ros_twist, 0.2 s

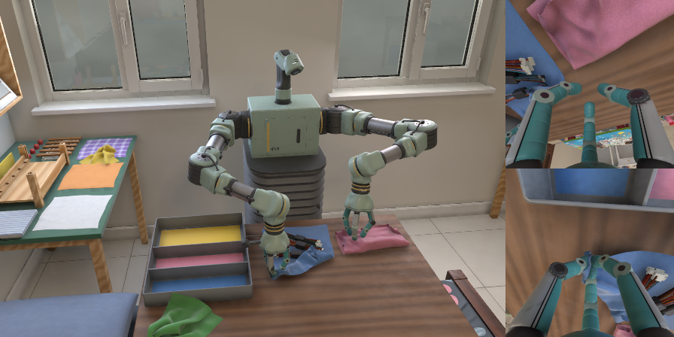R 596 -111 43, 10 0 -99, -89 45 -9, 0, tips 0 -6 148, 7 6 148, -6 7 148. L 503 179 95, 23 -7 -97, -3 100 -8, 29, tips 0 22 146, 19 -11 147, -20 -12 146. Base. Camera 1643 -267 973, -88 8 -47, 10 100 -2

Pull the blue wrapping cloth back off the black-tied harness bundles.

right_twist: {linear: {x: 0.000, y: 0.000, z: 0.000}, angular: {x: 0.00, y: 0.00, z: 0.00}}
right_gripper: {position: 0.035}
right_thumb: {thumb_x: 0.000, thumb_y: 0.000, thumb_z: 0.000}
right_index: {index_x: 0.000, index_y: 0.000, index_z: 0.000}
right_middle: {middle_x: 0.000, middle_y: 0.000, middle_z: 0.000}
left_twist: {linear: {x: -0.007, y: -0.089, z: -0.003}, angular: {x: 0.04, y: 0.20, z: 0.09}}
left_gripper: {position: 0.036}
left_thumb: {thumb_x: 0.000, thumb_y: 0.018, thumb_z: -0.002}
left_index: {index_x: 0.015, index_y: -0.011, index_z: 0.000}
left_middle: {middle_x: -0.014, middle_y: -0.003, middle_z: -0.004}
cmd_vel: {linear: {x: 0.000, y: 0.000}, angular: {z: 0.00}}
